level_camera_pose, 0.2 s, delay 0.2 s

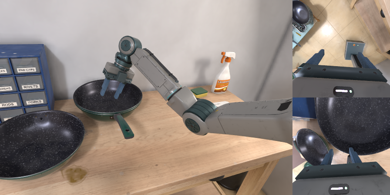R -119 388 675, -36 92 -16, 83 39 39, 52. L -200 200 -170, 0 100 0, 43 0 90, 110. Camera 555, 4 50 86, 100 -8 0
R470597419464592484583539539052 L450550207500600500543500590110

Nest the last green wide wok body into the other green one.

R454602396464591482582540540052
